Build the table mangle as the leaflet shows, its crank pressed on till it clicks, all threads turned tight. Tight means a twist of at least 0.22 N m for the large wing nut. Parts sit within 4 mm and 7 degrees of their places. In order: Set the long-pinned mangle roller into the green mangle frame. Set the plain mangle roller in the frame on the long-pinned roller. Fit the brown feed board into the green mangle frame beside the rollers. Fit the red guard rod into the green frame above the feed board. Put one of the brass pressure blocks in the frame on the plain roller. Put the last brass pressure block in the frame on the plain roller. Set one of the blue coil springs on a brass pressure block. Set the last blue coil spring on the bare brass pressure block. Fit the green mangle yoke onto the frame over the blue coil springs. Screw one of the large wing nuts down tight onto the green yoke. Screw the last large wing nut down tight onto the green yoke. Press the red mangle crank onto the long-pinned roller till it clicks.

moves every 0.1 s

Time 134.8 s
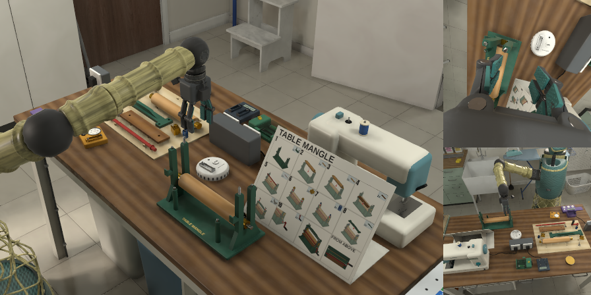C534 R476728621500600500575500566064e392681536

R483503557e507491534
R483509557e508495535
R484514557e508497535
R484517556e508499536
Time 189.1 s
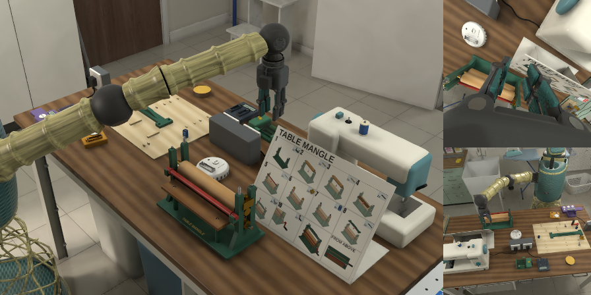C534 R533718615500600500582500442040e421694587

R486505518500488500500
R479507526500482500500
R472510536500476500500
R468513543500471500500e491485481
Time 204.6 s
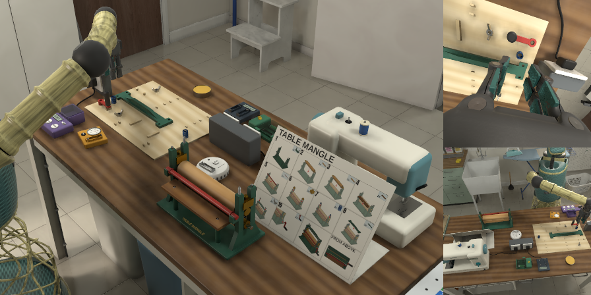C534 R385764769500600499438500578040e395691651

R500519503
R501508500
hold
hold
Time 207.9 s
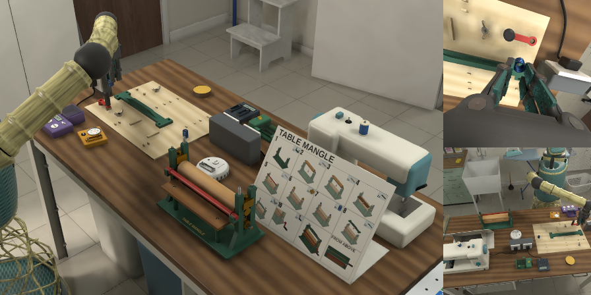C534 R386764769500600501439499579021e396692651

R513452477e503477475
R519464463499500501500e511480463
R524476452e518484454
R527484448499499500500e520488449
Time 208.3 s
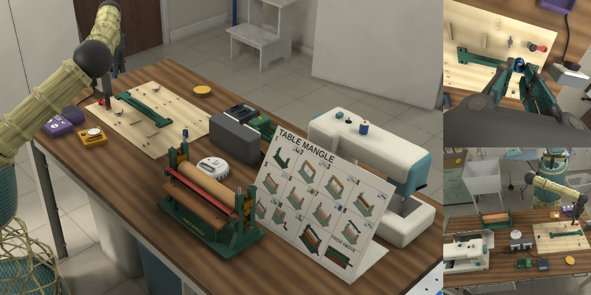C534 R395749752500600501438499579021e400682635

R528488447e519491447
R528489447499499500500e517493447
R528488447e514494447
R528488446e512495447
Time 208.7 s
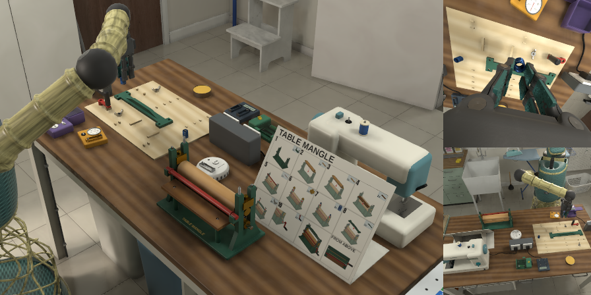C534 R407744728500600501437499578021e408679611

R527489446499499500500e510497447
R527489446e508499448
R528489447e506500448
R528488447e504501449
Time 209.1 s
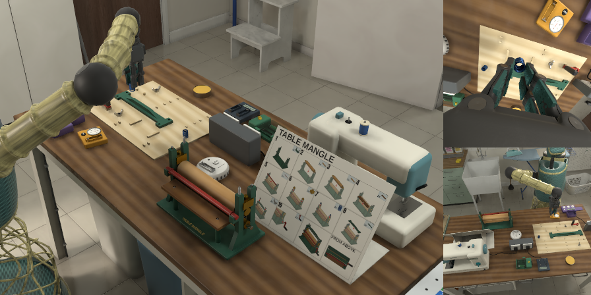C534 R419739704500600501437500577021e412678587

R527488447499499501500e502503450
R528488447e500504451
R528489447499499500500e498505451
R528489447e497506453
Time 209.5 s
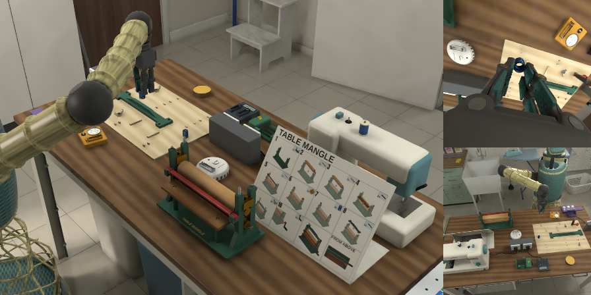C534 R431733681500600501436499576021e412680565

R528488447e496507454
R527488447499499500500e494508456
R527489447e493509458
R528489447e492509460
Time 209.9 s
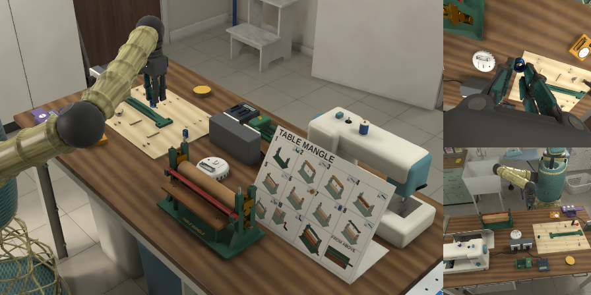C534 R443728657499600501435499576021e409683545

R528488447500499500500e492509462
R527488447e491510464
R527488448499499499500e490509467
R527489448e491510470
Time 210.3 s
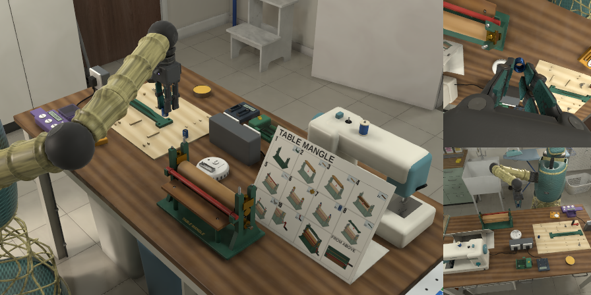C534 R455722633500600501434499575021e405688529

R527493449e492511472
R523505458e494513476
R517515469e496514481
R509518484499499500500
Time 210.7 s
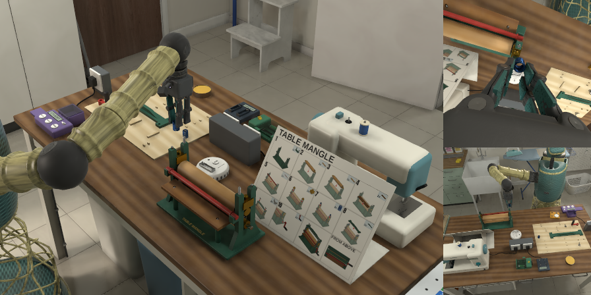C534 R464726616500600501434499575021e402694518

R503515494
R500509500
hold
R500500500
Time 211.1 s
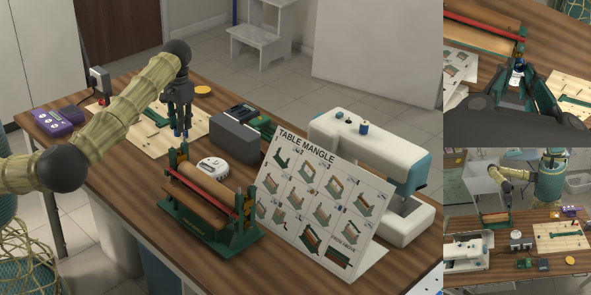C534 R465729616500600500433500574021e402695516

hold
R500500500
R500506501
R499514501
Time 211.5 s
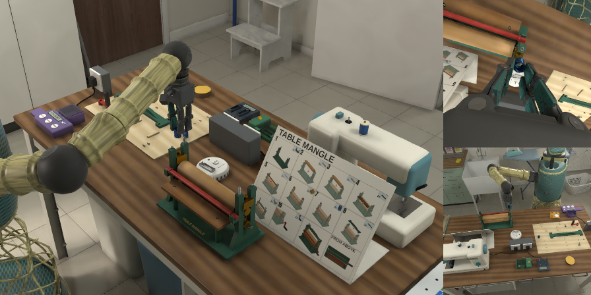C534 R465731616500600500433500574021e402696516

R499523500
R500528500e503513494
R500525500e503513494
R500520501
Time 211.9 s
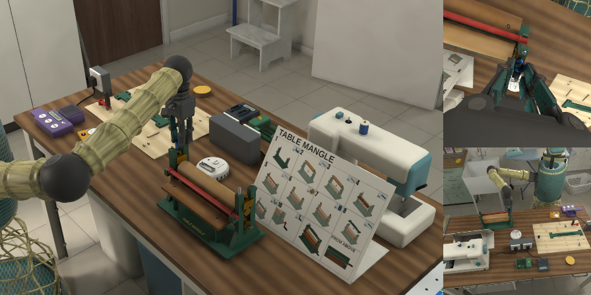C534 R465742615500600500433500574021e404700514

R499514501
R499511500
R499507500
hold
